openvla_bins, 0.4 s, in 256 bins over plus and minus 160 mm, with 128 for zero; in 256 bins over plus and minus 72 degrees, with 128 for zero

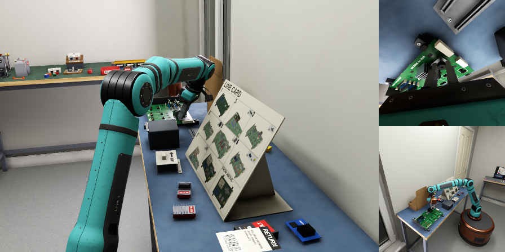R -29 -51 1610, -36 81 47, -38 33 -86, 20. Base. Camera 1422, -2 -94 -35

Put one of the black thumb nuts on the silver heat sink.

128 129 128 128 128 128 68 128 128 128
